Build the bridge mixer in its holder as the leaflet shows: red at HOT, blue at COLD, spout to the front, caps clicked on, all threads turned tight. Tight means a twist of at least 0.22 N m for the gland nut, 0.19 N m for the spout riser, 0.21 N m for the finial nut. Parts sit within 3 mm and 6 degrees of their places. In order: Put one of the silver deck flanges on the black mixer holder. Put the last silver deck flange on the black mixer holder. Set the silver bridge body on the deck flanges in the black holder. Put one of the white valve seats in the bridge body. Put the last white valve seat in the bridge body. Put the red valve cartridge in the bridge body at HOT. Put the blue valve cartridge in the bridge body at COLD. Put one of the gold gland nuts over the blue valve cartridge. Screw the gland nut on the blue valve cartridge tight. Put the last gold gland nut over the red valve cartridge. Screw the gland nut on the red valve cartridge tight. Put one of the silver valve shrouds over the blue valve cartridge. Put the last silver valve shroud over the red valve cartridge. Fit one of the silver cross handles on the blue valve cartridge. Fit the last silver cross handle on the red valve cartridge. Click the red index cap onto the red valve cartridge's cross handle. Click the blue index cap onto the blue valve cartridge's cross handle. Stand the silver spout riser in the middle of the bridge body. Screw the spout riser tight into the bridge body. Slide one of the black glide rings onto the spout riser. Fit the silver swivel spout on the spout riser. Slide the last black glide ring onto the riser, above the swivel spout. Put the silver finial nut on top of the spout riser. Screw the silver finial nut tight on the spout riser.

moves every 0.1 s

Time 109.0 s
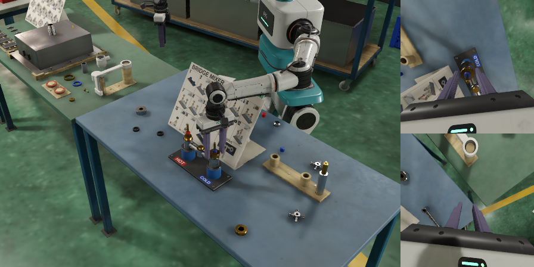C537 R451746758500600500511500599032e512681803 L512764564500600500418500443051e584690583

L500501500500441500500
L500500500500442501500
L500500500500442501500e501497500
L500500500500442500500
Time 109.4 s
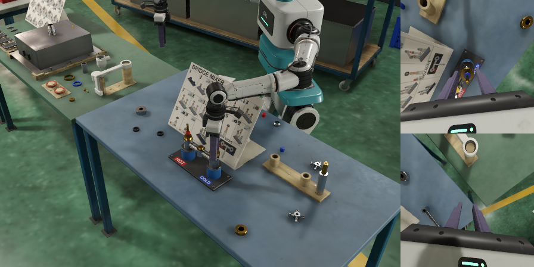C537 R451746758500600500511500599032e512681803 L512765564500600500493500400051e585690582

L500500500500442500500
L500500500500442500500
L500500500500442500500
L500500500500441500500
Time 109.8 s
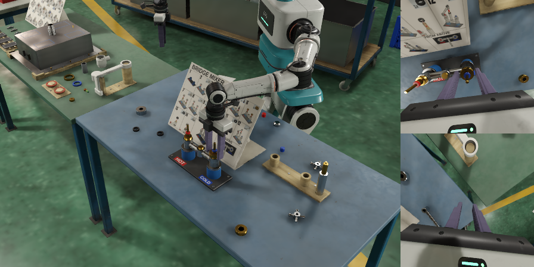C537 R451746758500600500511500599032e512681803 L512765564500600500573500432051e585690583

L500500500500441500500e501497501
L500500500500442500500
L500500500500442500500
L500500500500442500500
